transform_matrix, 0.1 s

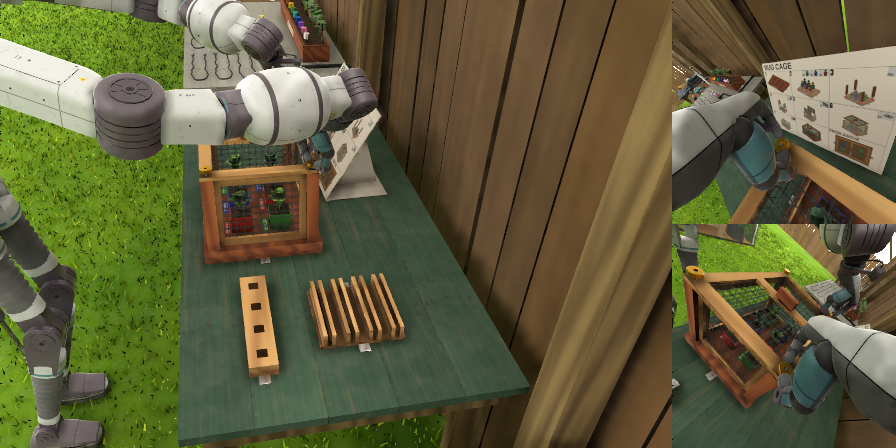R 792 -178 248, -1 1 -100, -34 94 1, 9, tips 24 37 132, 27 78 134, 9 54 83. L 784 173 246, 0 0 -100, -56 -83 0, 9, tips 25 -36 133, 26 -78 135, 9 -54 84. Base. Camera 576 -1374 939, 18 80 -58, 98 -20 3
right matrix: -0.941 -0.339 -0.006 0.792 -0.339 0.941 0.006 -0.178 0.003 0.008 -1.000 0.248; gripper: 0.009; thumb: 0.024 0.037 0.132; index: 0.027 0.078 0.134; middle: 0.009 0.054 0.083
left matrix: 0.831 -0.556 -0.001 0.784 -0.556 -0.831 0.003 0.173 -0.002 -0.002 -1.000 0.246; gripper: 0.009; thumb: 0.025 -0.036 0.133; index: 0.026 -0.078 0.135; middle: 0.009 -0.054 0.084
base: 0.000 0.000 0.000

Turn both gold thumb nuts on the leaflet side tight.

right matrix: -1.000 0.011 0.005 0.793 0.011 1.000 0.010 -0.181 -0.005 0.010 -1.000 0.249; gripper: 0.000; thumb: 0.025 0.042 0.130; index: 0.027 0.072 0.132; middle: 0.009 0.054 0.081
left matrix: 0.562 -0.827 0.003 0.785 -0.827 -0.562 -0.006 0.174 0.006 0.001 -1.000 0.247; gripper: 0.000; thumb: 0.025 -0.043 0.131; index: 0.027 -0.071 0.133; middle: 0.009 -0.054 0.080
